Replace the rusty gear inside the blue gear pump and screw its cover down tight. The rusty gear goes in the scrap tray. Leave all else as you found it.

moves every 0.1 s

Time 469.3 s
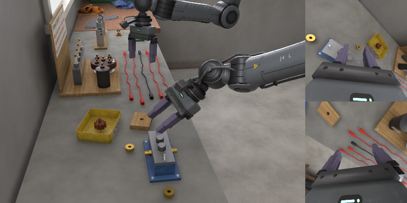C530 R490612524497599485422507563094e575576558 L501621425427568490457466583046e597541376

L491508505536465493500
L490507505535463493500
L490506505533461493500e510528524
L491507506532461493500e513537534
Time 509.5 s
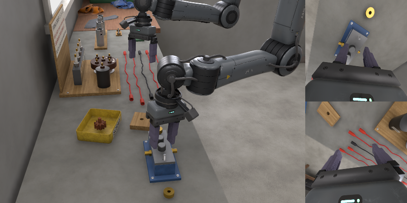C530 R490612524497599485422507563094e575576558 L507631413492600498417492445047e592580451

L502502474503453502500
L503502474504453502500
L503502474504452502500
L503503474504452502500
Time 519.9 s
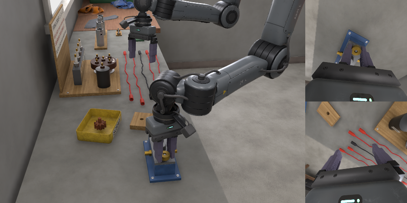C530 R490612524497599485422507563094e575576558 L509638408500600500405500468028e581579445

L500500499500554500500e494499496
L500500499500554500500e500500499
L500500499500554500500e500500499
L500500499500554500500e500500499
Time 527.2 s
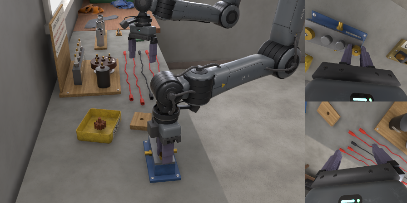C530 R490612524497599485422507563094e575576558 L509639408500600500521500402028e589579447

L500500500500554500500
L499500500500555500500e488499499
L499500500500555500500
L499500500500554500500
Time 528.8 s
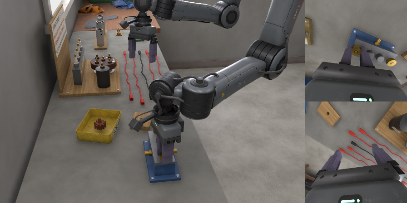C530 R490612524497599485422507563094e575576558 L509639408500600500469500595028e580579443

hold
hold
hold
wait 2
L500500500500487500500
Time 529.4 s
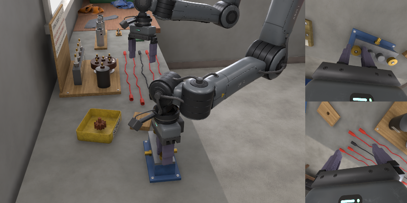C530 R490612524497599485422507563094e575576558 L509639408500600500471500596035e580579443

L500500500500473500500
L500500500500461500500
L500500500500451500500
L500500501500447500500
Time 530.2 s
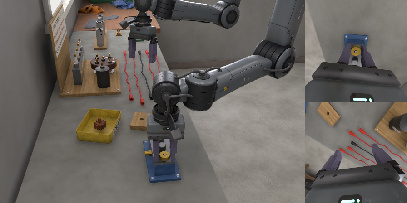C530 R490612524497599485422507563094e575576558 L508639408500600501400500497035e587579447

L500500500500446500500
L500500500500446500500
L500500500500446499500
L500500500500446499500
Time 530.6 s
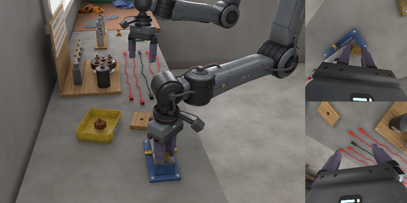C530 R490612524497599485422507563094e575576558 L509639408500600501444501417035e589580447

L499500499499446500500
L500500499499446500500
L501500500500446500500
L500500501500446500500
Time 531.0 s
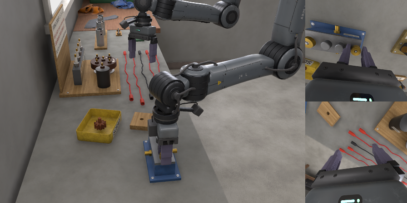C530 R490612524497599485422507563094e575576558 L509639407500600500524500403035e591580446

L500500500500446500500
L500500500500446500500
L500500500500446500500
L500500500500445500500
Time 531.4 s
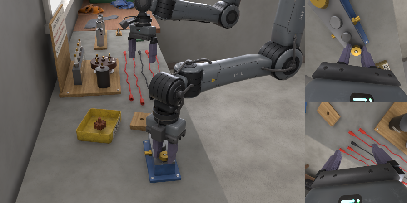C530 R490612524497599485422507563094e575576558 L509639408500600500588500452035e589580444

L500500500500445500500e489499493
L500500500500446500500
L499499500500446500500
L500500500501446499500
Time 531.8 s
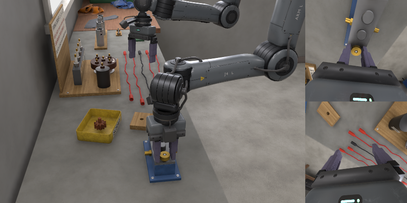C530 R490612524497599485422507563094e575576558 L509639408499600500594501534035e585579442

L500500500501446500500
L500500499500446500500e495499497
L500500500500446499500e500500498
L501500500500445499500e501500498
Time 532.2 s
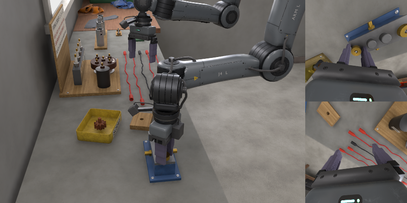C530 R490612524497599485422507563094e575576558 L509639408500600500538500592035e582579440

L500500500500446500500e500500500
L500500500500446500500e501500500
L500500500500448500487e500500500
L500500500500465500500
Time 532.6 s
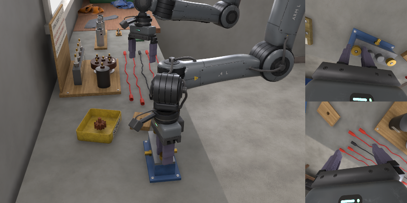C530 R490612524497599485422507563094e575576558 L509639407500600500459500591035e582579440

L500500500500484500500
L500500500500494500500
hold
hold
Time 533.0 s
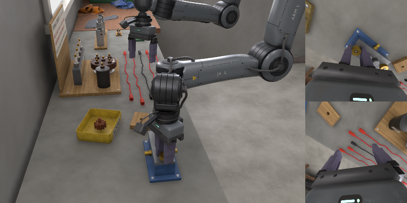C530 R490612524497599485422507563094e575576558 L509638408500600500445500584028e581579440

hold
hold
L500500500500513500490
L500500500500527500500
L500500500500539500500
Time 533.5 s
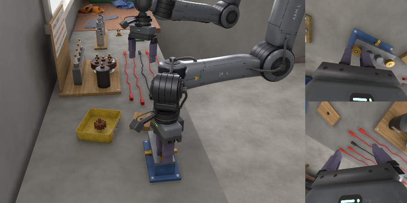C530 R490612524497599485422507563094e575576558 L509639408500600500470500595028e582579440

L500500500500549500500
L500500500500554500500
L500500500500555500500
L500500500500555500500
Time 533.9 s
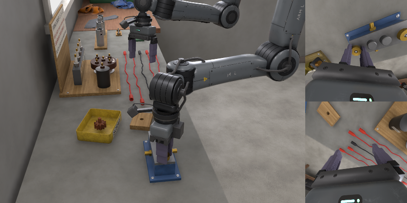C530 R490612524497599485422507563094e575576558 L509639408500600500550500587028e587579442

L500500500500554500500
L500500500500554500500
L500500500500554501500
L500500500500554501500
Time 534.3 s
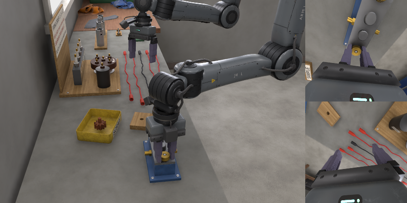C530 R490612524497599485422507563094e575576558 L509639408500600500598500521028e590580444

L500500500500554501500
L500500500500554501500
L500500500500554501500
L499500500500555501500
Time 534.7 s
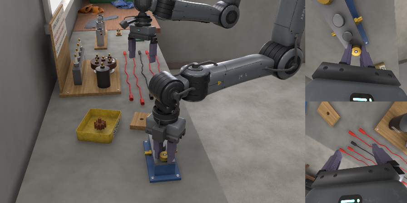C530 R490612524497599485422507563094e575576558 L509639408500600500587500451028e591580446

L499500500500555501500
L499500500500554500500
L499500500500554500500
L499500500501554500500
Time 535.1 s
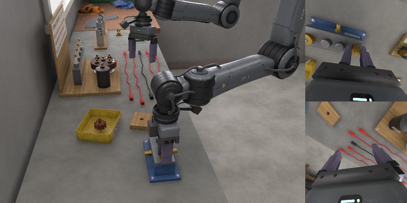C530 R490612524497599485422507563094e575576558 L509639408500600500511500401028e590580446

L499500500501554500500e490499500
L499500500501555500500
L499500500501554500500
L499500500501554500500
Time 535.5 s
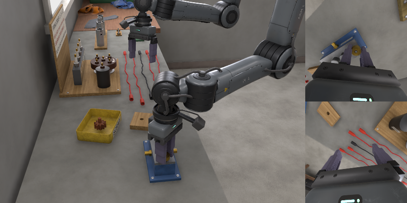C530 R490612524497599485422507563094e575576558 L509639408500600500434500425028e586579446

L499500500500555500500
L499500500500555500500
L500500500500554500500
L500500500500554500500
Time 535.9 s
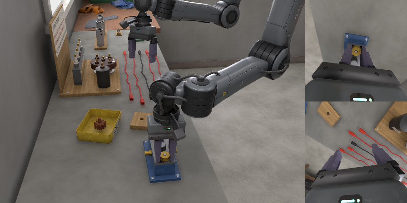C530 R490612524497599485422507563094e575576558 L509639407500600500401500489028e582579444

L500500500500554500500e494499498
L500500500500554500500e499500501
L500500500500554500500e500500501
L500500500500555500500e501500501
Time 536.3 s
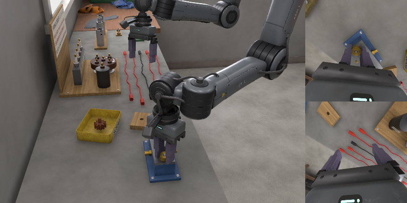C530 R490612524497599485422507563094e575576558 L509639408500600500432500574028e580579443

L500500500500552500510e500500501
L500500500500535500507
L500500500500516500500
L500500500500506500500
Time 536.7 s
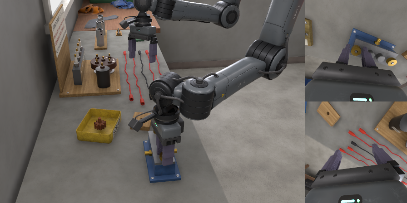C530 R490612524497599485422507563094e575576558 L509639408500600500470500596038e580578443

hold
hold
hold
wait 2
L500500500500487500500
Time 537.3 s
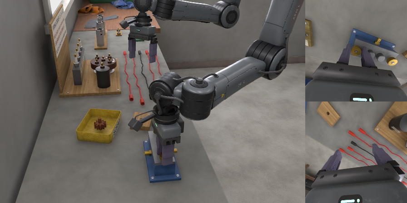C530 R490612524497599485422507563094e575576558 L509639407500600500468500595035e579578443

L500500500500473500500
L500500500500461500500
L500500500500451500500
L500500500500447500500
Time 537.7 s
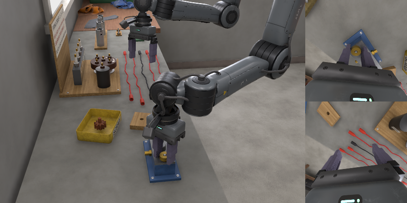C530 R490612524497599485422507563094e575576558 L508639407500600500417499556035e583579445

L500500501500446500500
L500500500500446500500
L500500500500446500500
L501500500500446499500
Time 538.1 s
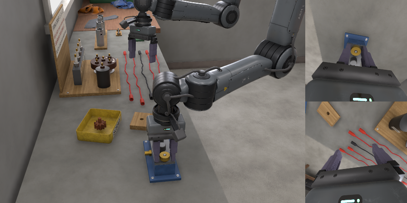C530 R490612524497599485422507563094e575576558 L509639408500600501403500476035e587579447

L500500500499446499500
L500500500499446500500
L500500499500446500500
L500500500500446500500
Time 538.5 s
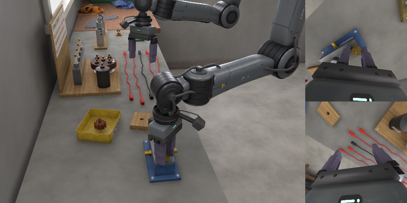C530 R490612524497599485422507563094e575576558 L509639408500600500452500412035e590580447

L499500500500446500500
L500500500500445500500
L500500500500445500500
L500500500500446500500
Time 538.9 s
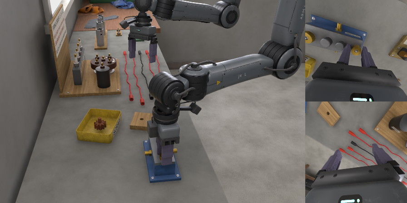C530 R490612524497599485422507563094e575576558 L508639408500600500534500406035e590580446

L500500500500446500500
L500500500500446500500
L500500500500446499500
L500500500500446499500
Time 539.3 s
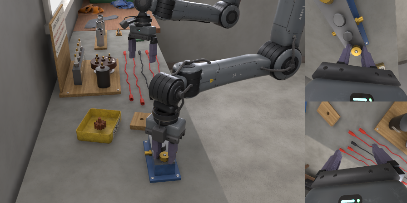C530 R490612524497599485422507563094e575576558 L509639408500600500592500462035e589579444

L500500500500446500500e490499493
L500500500500446500500
L500500500500445500500
L500500500500445500500
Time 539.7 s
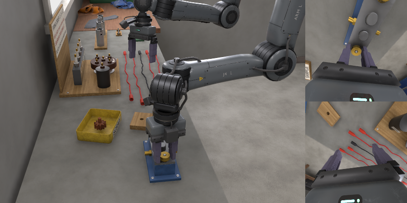C530 R490612524497599485422507563094e575576558 L509639408499600500590500544035e584579442

L500500500500446499500
L500500500500446499500e494499495
L500500499500446500500e500500499
L501501500500446500500e502500501
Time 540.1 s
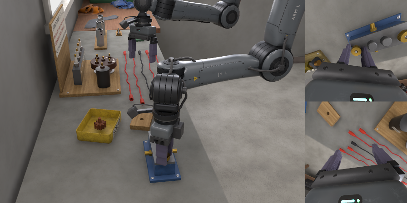C530 R490612524497599485422507563094e575576558 L509639408500600500528500596035e581579441

L500500500500446500500e500500500
L500499500500445500500e500499499
L500500500500449500484e500499499
L500500500500466500500
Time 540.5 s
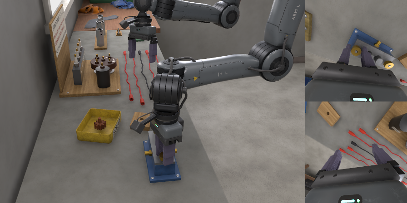C530 R490612524497599485422507563094e575576558 L509639407500600500453500588035e581579440

L500500500500484500500
L500500500500494500500
hold
hold
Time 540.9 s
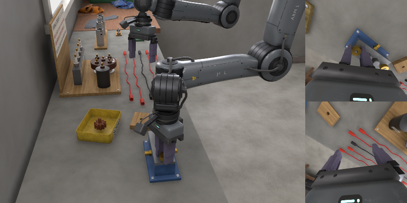C530 R490612524497599485422507563094e575576558 L509639407500600500446500584028e581579440

hold
hold
L500500500500512500500
L500500500500526500500
L500500500500539500500
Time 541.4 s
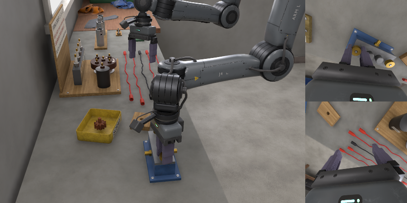C530 R490612524497599485422507563094e575576558 L509639408500600500470500595028e582579441

L500500500500547500500
L500500500500551500500
L500500500500552500500
L500500500500552500500
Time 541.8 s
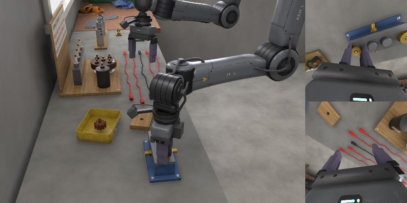C530 R490612524497599485422507563094e575576558 L509639408500600500546500589028e586579443

L500500500500552500500
L500500500500552500500
L500500500500552500500
L500500500500552500500
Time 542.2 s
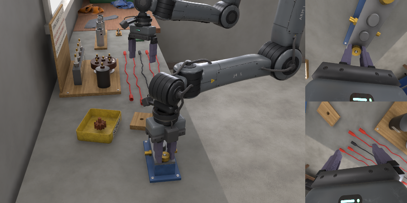C530 R490612524497599485422507563094e575576558 L509639408500600500596500529028e589580444

L500500500500551500500
L500500499500551500500
L500500499500552500500
L500500499500552500500
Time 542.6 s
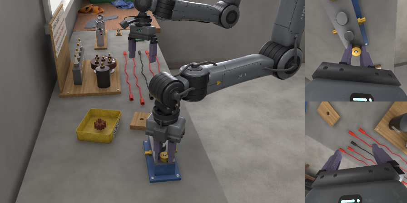C530 R490612524497599485422507563094e575576558 L509639408500600500588500452028e590580446

L499500500500552500500
L499500500500552500500
L499500500500551500500
L499500500500551500500
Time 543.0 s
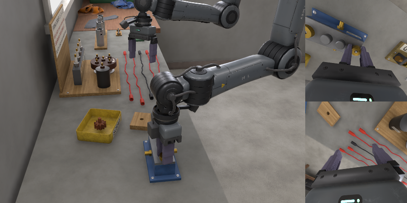C530 R490612524497599485422507563094e575576558 L509639408500600500536500407028e590580446

L499500500500552500500
L499500500500552500500e490499499
L499500500500549500500
L499500500501537500500
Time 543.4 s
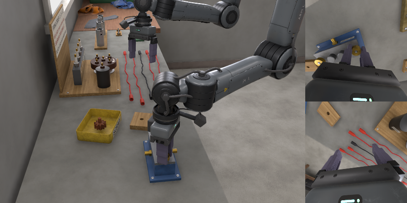C530 R490612524497599485422507563094e575576558 L509639408500600500454500411028e587580446

L499500500501524500500
L499500500500518500500
L499500500500517500500
L499500500500517500500
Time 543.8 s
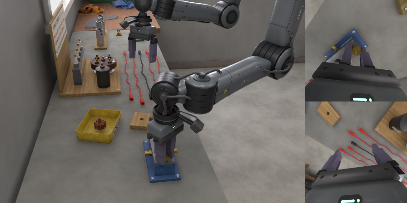C530 R490612524497599485422507563094e575576558 L509639407500600500430500429028e585579445

L499500500500519500500
L499500500500531500500
L499500500500544500500
L499500500500551500500
